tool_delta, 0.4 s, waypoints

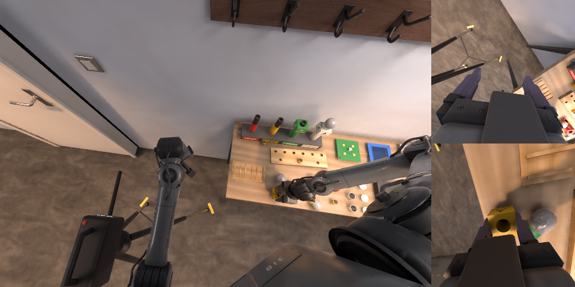R 315 932 92, -15 99 2, 13 0 99, 51. L -150 726 206, -6 99 10, 85 0 53, 94. Base. Camera 967, 0 93 36, 100 0 0

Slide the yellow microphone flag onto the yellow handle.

R511514442500500500496 L500500500 B500500500
